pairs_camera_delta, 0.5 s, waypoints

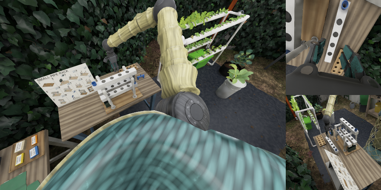R -279 -272 958, 1 56 83, -54 -69 48, 56. Base. Camera 853, -1 -56 -83

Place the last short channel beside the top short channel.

position x=-3 y=+73 z=+115 rotation rx=+0.5 ry=-0.3 rz=-0.4 | base forward=+0 left=+0 turn_left=+0.0
